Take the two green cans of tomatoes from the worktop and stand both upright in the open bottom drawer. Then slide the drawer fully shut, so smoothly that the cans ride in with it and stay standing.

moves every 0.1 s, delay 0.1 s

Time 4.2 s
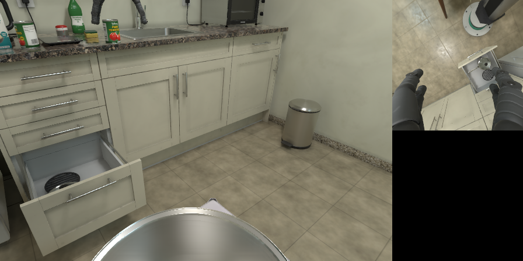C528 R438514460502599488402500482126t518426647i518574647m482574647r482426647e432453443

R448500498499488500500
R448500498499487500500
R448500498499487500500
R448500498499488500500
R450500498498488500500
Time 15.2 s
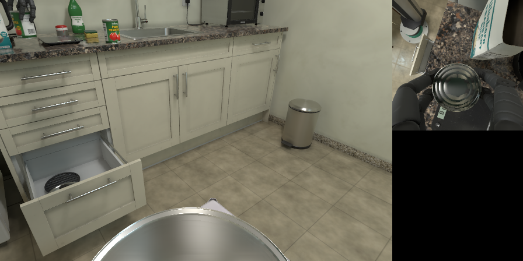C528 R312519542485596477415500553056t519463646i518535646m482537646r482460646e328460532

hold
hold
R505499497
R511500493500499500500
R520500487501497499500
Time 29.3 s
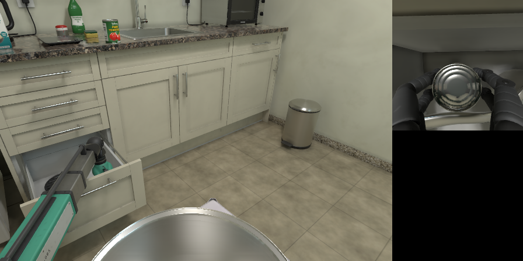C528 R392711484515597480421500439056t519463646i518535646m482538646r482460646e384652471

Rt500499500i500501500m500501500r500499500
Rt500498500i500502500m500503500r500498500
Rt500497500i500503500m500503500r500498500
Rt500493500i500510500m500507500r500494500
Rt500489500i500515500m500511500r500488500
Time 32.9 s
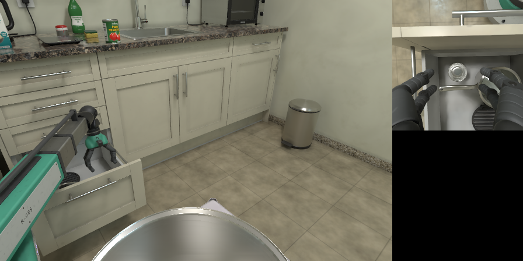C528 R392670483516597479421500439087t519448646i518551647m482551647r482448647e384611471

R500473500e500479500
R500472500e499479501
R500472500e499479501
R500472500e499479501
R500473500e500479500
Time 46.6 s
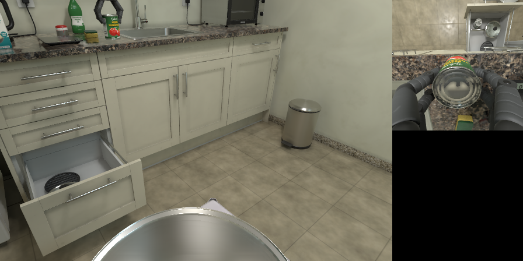C528 R395523580500600500421499439060t520461646i518537646m482535646r482462646e395463555

R500489500e499491499
R500497500e499499500
Re499502499
hold
hold
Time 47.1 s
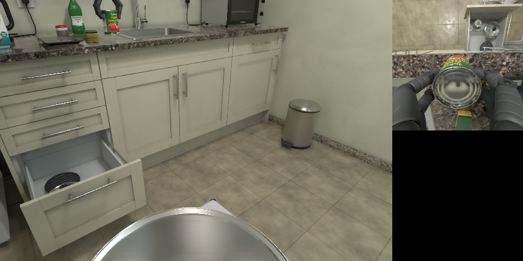C528 R395519580500600500421499439060t520461646i518537646m482535646r482462646e395458555

R502499494
R503499487
R503499475
R500500465
R493500456
R486499451
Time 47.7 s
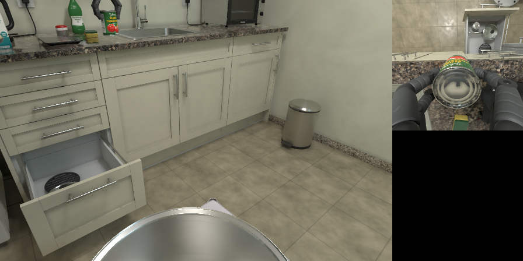C528 R396519570500600500421499439060t520461646i518537646m482535646r482462646e396458544

R480499451
R476500454
R471500456
R469500457
R468499459
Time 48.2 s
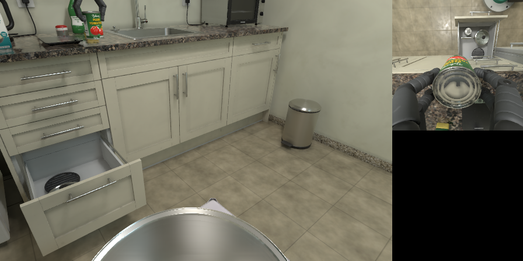C528 R384519544500600500421500439060t520461646i518537646m482535646r482462646e385458518

R469500462t498535489i501450479m501451478r501551478
R471500466i501450479m501451478r501551478
R474500471500500500500i501450479m501451478r501551478
R478499478i501450479m501451478r501551478
R483499483i501450479m501451478r501551478
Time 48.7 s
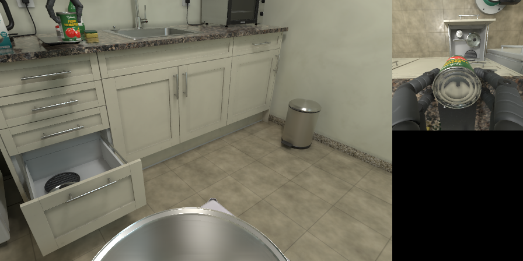C528 R367519524500600500421500439060t519461646i518537646m482535646r482463646e370458498

R489500488i501450479m501451478r501551478
R494500493i501450479m501451478r501551478
R497500497i501450479m501451478r501551478
Ri502450479m501451478r501551478
Ri502450479m502451478r502551478
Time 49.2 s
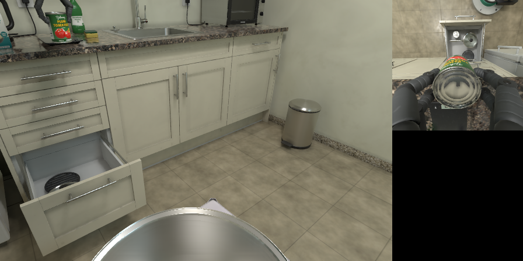C528 R362519518500600500421500439060t519461646i518537646m482535646r482463646e365458493

Ri502450479m502451478r502551478
Ri502450479m502451478r502551478
R500502500i502450479m502451478r502551478e500503500
R500505500i502450479m502451478r502551478e500506500
R500508500i502450479m502451478r502551478e500509500
R500511499i502450479m502451478r502551478e500512500
R500514499i502450479m502451478r502551478e500516500
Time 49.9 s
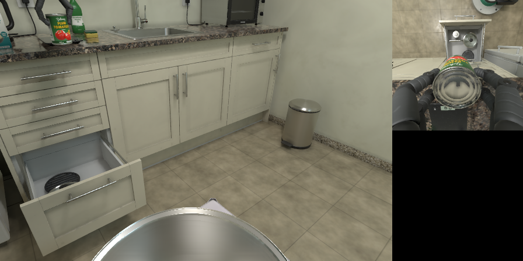C528 R362521518500600500421500439060t519461646i518537646m482535646r482463646e365460493

R500517500i502450479m502451478r502551478e500518500
R500520500i502450479m502451478r502551478e500519500
R500523500i502450479m502451478r502551478e500521500
R500525500i502450479m502451478r502551478e500522500
R500527500i502450479m502451478r502551478e500521500
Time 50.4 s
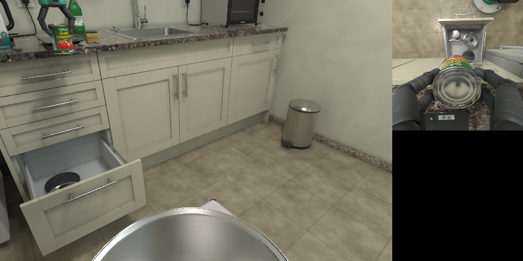C528 R362531518500600500421500439060t519461646i518537646m482535646r482463646e365470493

R500527500i502450479m502451478r502551478e500521500
R500527499t499536488i502450479m502451478r502551478e500521500
R500526499i502450479m502451478r502551478e500521500
R500527500i502450479m502451478r502551478e500521500
R500526500i502450479m502451478r502551478e500521500
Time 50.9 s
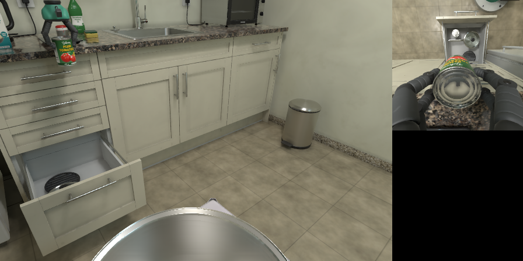C528 R362544518500600500421500439060t519461646i518537646m482535646r482463646e365482493

R500526500i502450479m502451478r502551478e500521500
R500526500i502450479m502451478r502551478e500521500
R500526500i502450479m502451478r502551478e500521500
R500526499i502450479m502451478r502551478e500521500
R500526499i502450479m502451478r502551478e500521500
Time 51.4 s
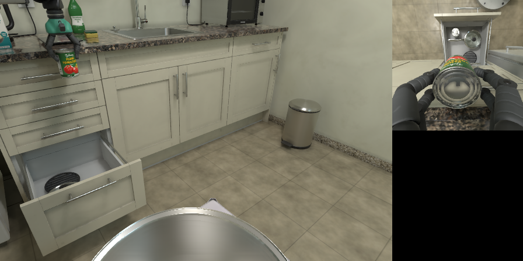C528 R362557518500600500421500439060t519461646i518537646m482535646r482463646e365495493

R500527500i502450479m502451478r502551478e500521500
R500527500i502450479m502451478r502551478e500521500
R500527500i502450479m502451478r502551478e500521500
R500526500i502450479m502451478r502551478e500521500
R500526500i502450479m502451478r502551478e500521500
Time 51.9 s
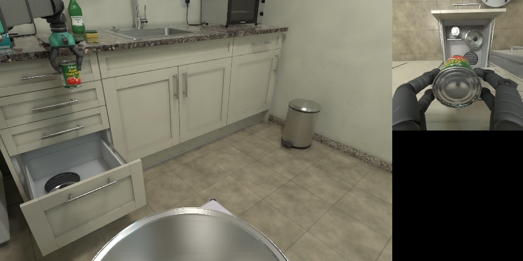C528 R362569518500600500421500439060t519461646i518537646m482535646r482463646e365507493

R500527500i502450479m502451478r502551478e500521500
R500527500i502450479m502451478r502551478e500521500
R500527499i502450479m502451478r502551478e500521500
R500527499i502450479m502451478r502551478e500521500
R500526500i502450479m502451478r502551478e500521500
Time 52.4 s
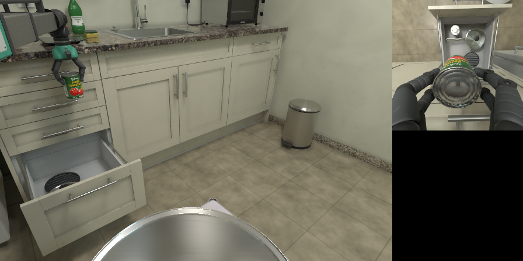C528 R362582518500600500421500439060t519461646i518537646m482535646r482463646e365520493

R500526500i502450479m502451478r502551478e500521500
R500527500i502450479m502451478r502551478e500521500
R500526500i502450479m502451478r502551478e500521500
R500526500i502450479m502451478r502551478e500521500
R500527500i502450479m502451478r502551478e500521500
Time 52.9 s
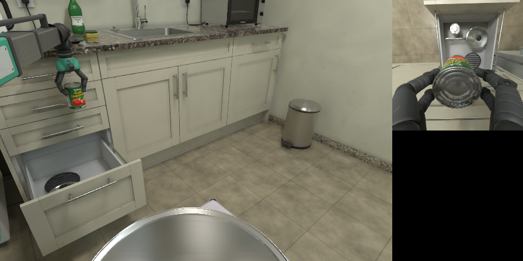C528 R362594518500600500421500439060t519461646i518537646m482535646r482463646e365532493

R500526500i502450479m502451478r502551478e500521500
R500526500i502450479m502451478r502551478e500521500
R500526499i502450479m502451478r502551478e500521500
R500527499i502450479m502451478r502551478e500521500
R500526500i502450479m502451478r502551478e500521500
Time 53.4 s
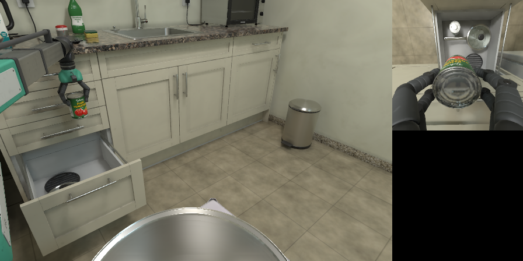C528 R362607518500600500421500439060t519461646i518537646m482535646r482463646e365545493

R500524500i502450479m502451478r502551478e500521500
R500520500i502450479m502451478r502551478e500521500
R500515500i502450479m502451478r502551478e500517500
R500510500i502450479m502451478r502551478e500511500
R500506500i502450479m502451478r502551478e500507500
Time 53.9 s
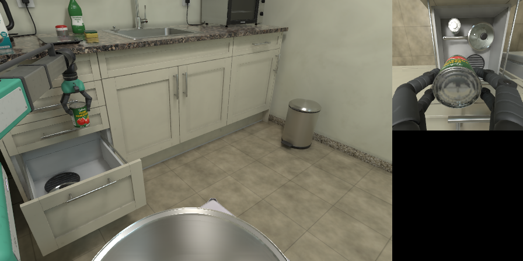C528 R362618518500600500421500439060t519461646i518537646m482535646r482463646e365556493

Ri502450479m502451478r502551478e500504500
Ri502450479m502451478r502551478
Ri502450479m502451478r502551478
Ri502450479m502451478r502551478
Ri502450479m502451478r502551478
Ri502450479m502451478r502551478
R500501499i502450479m502451478r502551478
R500503499i502450479m502451478r502551478e500505500
R500507500i502450479m502451478r502551478e500508500
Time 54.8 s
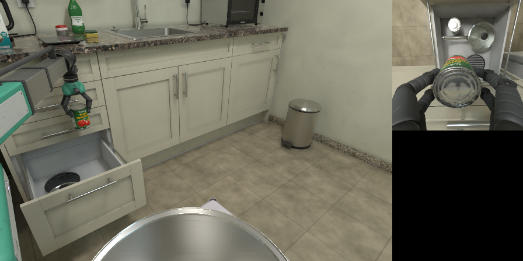C528 R362620518500600500421500439060t519461646i518537646m482535646r482463646e365558493

R500510500i502450479m502451478r502551478e500512500
R500514500i502450479m502451478r502551478e500515500
R500517500i502450479m502451478r502551478e500518500
R500520500i502450479m502451478r502551478e500520500
R501523500i502450479m502451478r502551478e500521500
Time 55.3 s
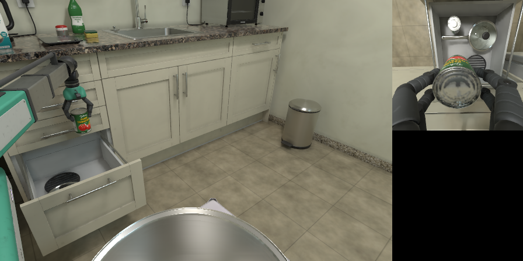C528 R362626518500600500421500439060t519461646i518537646m482535646r482463646e365565493

R500526500i502450479m502451478r502551478e500521500
R500527500i502450479m502451478r502551478e499521500
R500526500i502450479m502451478r502551478e500521500
R500527500i503450479m502451478r502551478e500521500
R500526500i503450479m503451478r502551478e500521500
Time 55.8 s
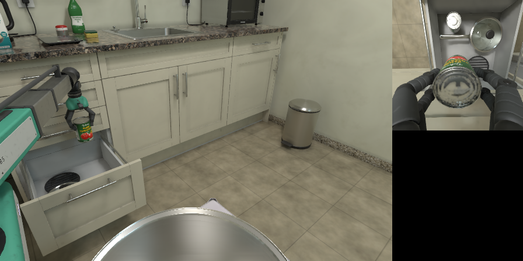C528 R362639518500600500421500439060t519461646i518537646m482535646r482463646e365577493

R500527500i503450479m503451478r503551478e500521500
R500526500i503450479m503451478r503551478e500521500
R500526499i503450479m503451478r503551478e500521500
R500526499i503450479m503451478r503551478e500521500
R500526500i503450479m503451478r503551478e500521500
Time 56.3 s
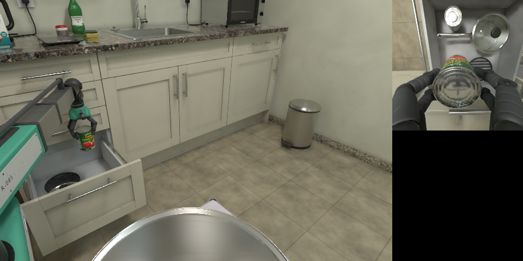C528 R362651518500600500421500439060t519461646i518537646m482535646r482463646e366589493

R500527500i503450479m503451478r503551478e499521500
R500527500i503450479m503451478r503551478e500521500
R500527500i503450479m503451478r503551478e500521500
R500526500i503450479m503451478r503551478e500521500
R500526500i503450479m503451478r503551478e500521500
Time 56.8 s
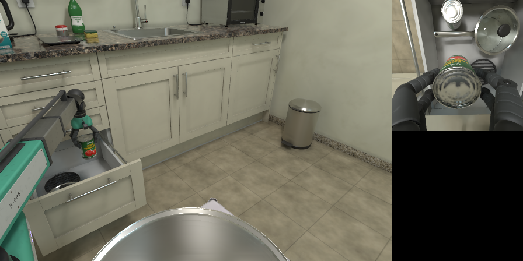C528 R362664518500600500421500439060t519461646i518537646m482535646r482463646e365602493

R500526500i503450479m503451478r503551478e500521500
R500526500i503450479m503451478r503551478e500521500
R500526500i503450479m503451478r503551478e500521500
R500526500i503450479m503451478r503551478e500521500
R500526500i503450479m503451478r503551478e500521500
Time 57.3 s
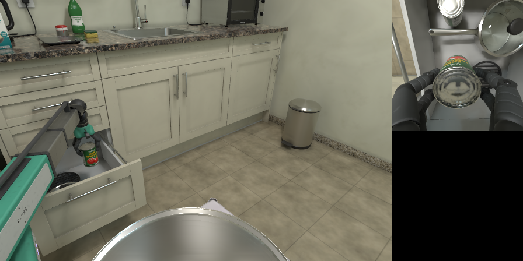C528 R362676518500600500421500439060t519461646i518537646m482535646r482463646e365614493

R500527500i503450479m503451478r503551478e500521500
R500526500i503450479m503451478r503551478e500521500
R500527500i503450479m503451478r503551478e500521500
R500526500i503450479m503451478r503551478e500521500
R500526500i503450479m503451478r503551478e500521500
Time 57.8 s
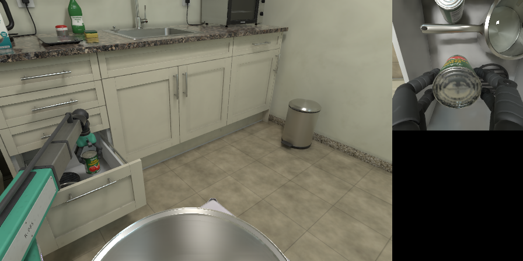C528 R362689518500600500421500439060t519461646i518537646m482535646r482463646e365627493

R500526500i503450479m503451478r503551478e500521500
R500527500i503450479m503451479r503551478e500521500
R500526500i503450479m503451479r503551478e500521500
R500526500i503450479m503451478r503551478e500521500
R500524499i503450479m503451478r503551478e500521500
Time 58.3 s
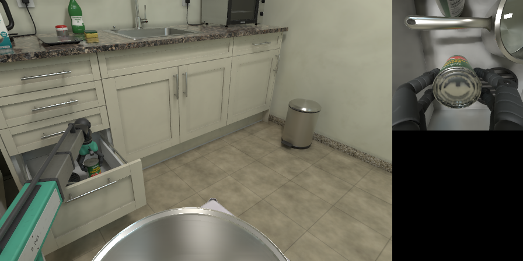C528 R362701518500600500421500439060t519461646i518537646m482535646r482463646e365639493

R500520499i503450479m503451478r503551478e500521499
R500515500i503450479m503451478r503551478e500517500
R500510500i503450479m503451478r503551478e499512500
R500506500i503450479m503451478r503551478e500507500
Ri503450479m503451478r503551478e500504500
